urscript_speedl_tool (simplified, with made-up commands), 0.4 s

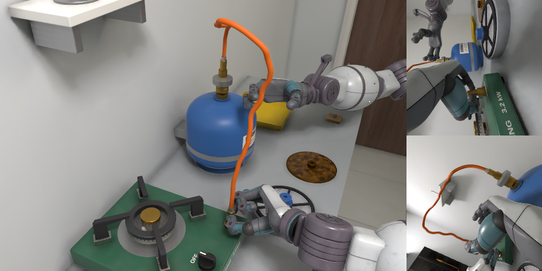R 170 415 776, -27 -14 -95, -96 0 28, 65, tips 21 15 153, 30 101 154, 6 100 154. L 61 609 596, -85 46 24, -20 14 -97, 2, tips 21 -42 133, 27 -72 136, 8 -56 78. Base. Camera 700, 0 55 83, 100 -1 0

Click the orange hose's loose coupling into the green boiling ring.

right: speedl(in_tool([0.000, 0.000, 0.000, 0.00, 0.00, 0.00]), a=5)
right: rq_move(116)
right: set_thumb([0.000, 0.000, 0.000])
right: set_index([0.000, 0.000, 0.000])
right: set_middle([0.000, 0.000, 0.000])
left: speedl(in_tool([-0.007, -0.001, -0.003, 0.00, 0.00, 0.00]), a=5)
left: rq_move(255)
left: set_thumb([0.000, 0.000, 0.000])
left: set_index([0.000, 0.000, 0.000])
left: set_middle([0.000, 0.000, 0.000])
set_base([0.000, 0.000, 0.000])
